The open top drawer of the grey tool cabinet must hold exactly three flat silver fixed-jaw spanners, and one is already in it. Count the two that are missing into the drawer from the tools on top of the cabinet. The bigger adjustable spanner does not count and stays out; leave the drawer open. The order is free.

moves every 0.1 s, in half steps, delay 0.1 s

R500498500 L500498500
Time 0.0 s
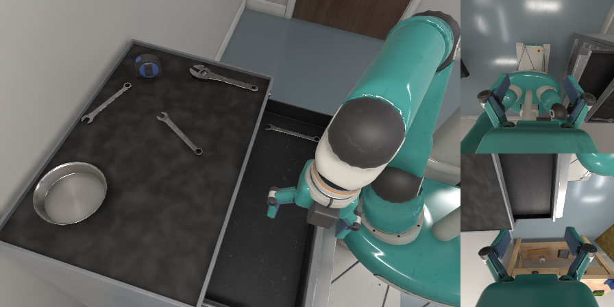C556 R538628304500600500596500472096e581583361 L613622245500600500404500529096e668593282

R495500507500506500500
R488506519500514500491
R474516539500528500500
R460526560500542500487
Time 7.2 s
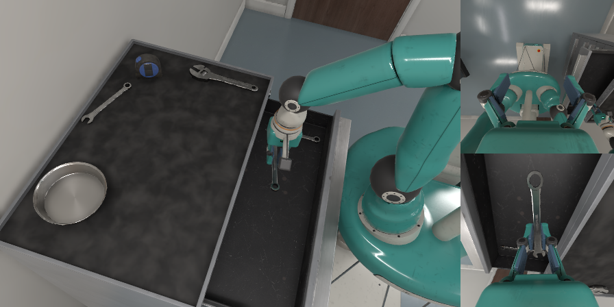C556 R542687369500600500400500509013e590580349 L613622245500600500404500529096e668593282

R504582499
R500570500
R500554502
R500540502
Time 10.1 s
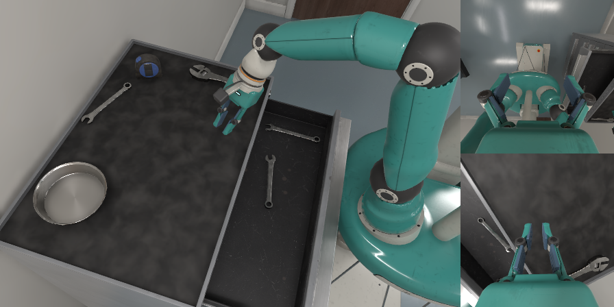C556 R502666384463591481429486569015e574585356 L613622245500600500404500529096e668593282

R396496541487530517500
R398496541487530517497
R398496541485530518500
R397496543485530516495
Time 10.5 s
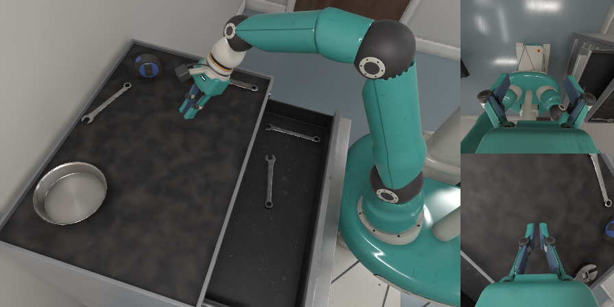C556 R480665392449584481447487584005e562592365 L613622245500600500404500529096e668593282

R397496543485530516500
R396496541485530518500
R396496541485530518500
R399496543487530517500
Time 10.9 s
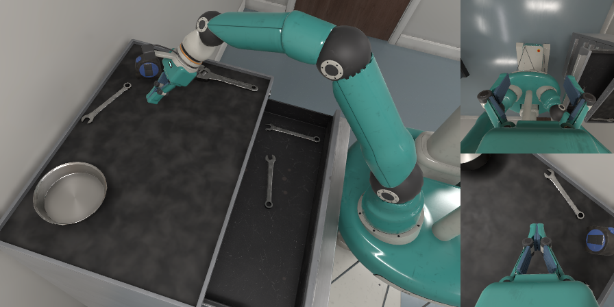C556 R458665401437576484468492594000e551603373 L613622245500600500404500529096e668593282

R408496537489526515500
R421496532488522513500
R444496523492518510500
R466498514495512507500
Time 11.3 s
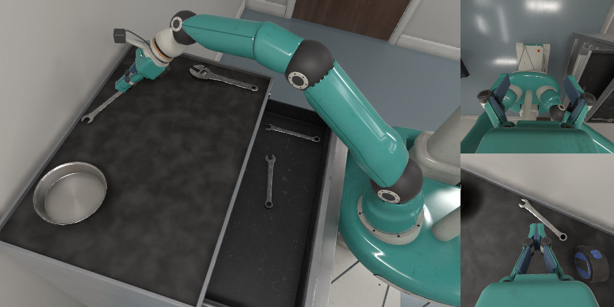C556 R440664409428569490485499599000e542616378 L613622245500600500404500529096e668593282

R485498507
R495498503
hold
hold
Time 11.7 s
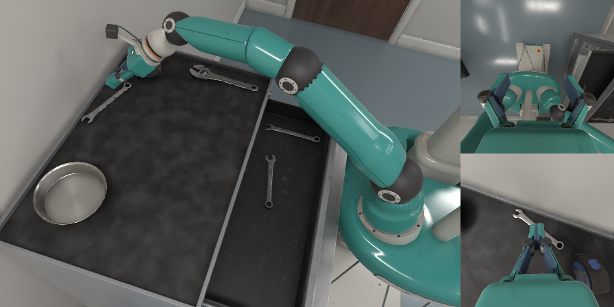C556 R437664410426567492489500599000e541618378 L613622245500600500404500529096e668593282

hold
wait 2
R500496502
hold
hold
